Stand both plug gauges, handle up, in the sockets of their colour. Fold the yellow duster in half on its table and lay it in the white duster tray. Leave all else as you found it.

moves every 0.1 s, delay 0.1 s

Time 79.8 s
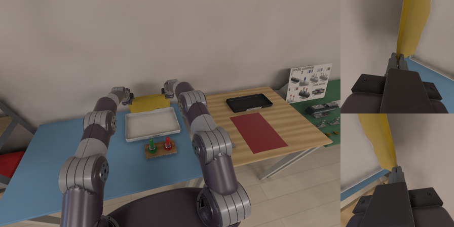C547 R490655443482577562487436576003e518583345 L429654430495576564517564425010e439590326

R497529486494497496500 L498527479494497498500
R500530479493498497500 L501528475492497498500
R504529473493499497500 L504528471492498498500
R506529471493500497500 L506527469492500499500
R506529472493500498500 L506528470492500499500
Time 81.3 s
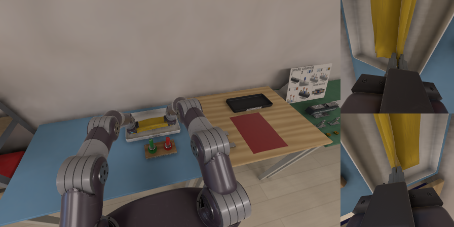C547 R496699410490594533478465591003e516593345 L436697395498594535524534409010e441595324

R501503494
R500501498
hold
R501501497 L500500498
R502502494 L501501495499500500500
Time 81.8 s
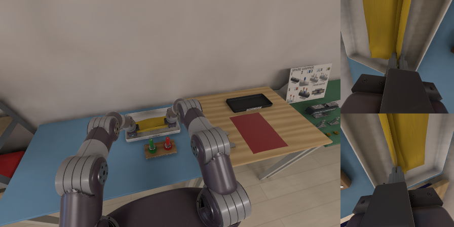C547 R496700409490594533477466591003e516593344 L436698393498594535524534409010e441595324

R503504490499500499500 L502503492498500500500
R503504489498500499500 L502503490497500500500
R503504489497500499500 L501502489497500500500
R502502490 L501501491
R502501492498500499500 L501501493498500500500
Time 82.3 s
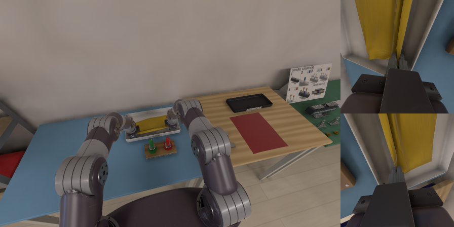C546 R498702405491595530477468592003e516592344 L437700390498595531524531408010e442594324

L500500495
hold
hold
R499500497498501500500 L500500498497500499500
R498499497496501499517 L501499499495500499514
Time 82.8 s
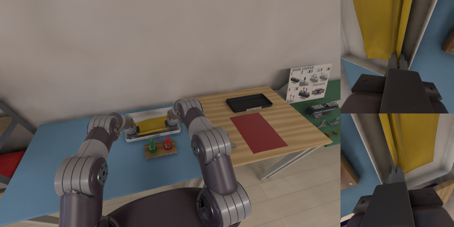C546 R498702404491595529477470593003e516592344 L437700389498595530524529407010e441594324

R498500497494500498500 L501499500495500500500
R499500497494500498500 L501499501496500500500
R500498496495500499500 L500498500497500500500
R501496494496500499500 L500496498497500500500
R501491493 L501491495
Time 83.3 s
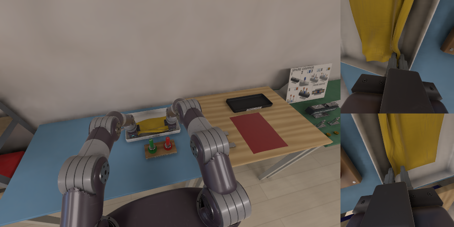C547 R497702402494598520477479595020e516593345 L438699389499597523524522405020e442595325

R501487491 L502486493
R501482492 L502480493
R502476494500500500530 L500476494500500500526
R504467497 L497467496
R506459499 L495459497
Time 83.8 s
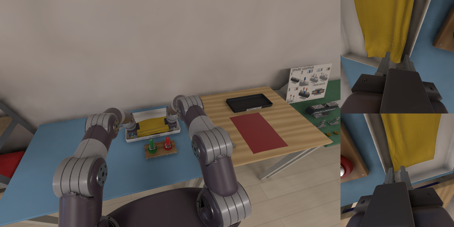C546 R498693399494598519477480595040e517583342 L438690387499598522524521405050e442585322

R509453502 L491453499
R511451504 L488451500
R511453505 L488453500
R510457505 L488456501
R508467504 L491467500
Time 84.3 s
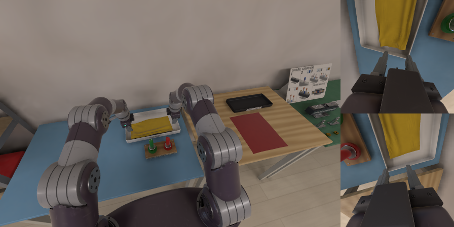C546 R503669402494598519477480595050e521568336 L433666387499598522524522405050e439571316

R506476503 L494476501
R503487501 L497488500
hold
L499499499
hold
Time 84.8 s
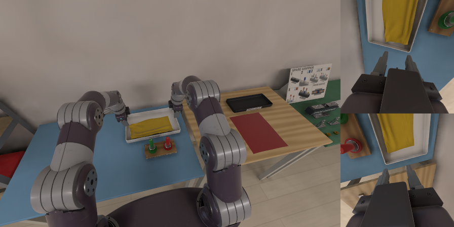C546 R505661403494598519477480595050e523565335 L431658387499598521524521405050e438568315

hold
hold
R500499498
L500499498
hold
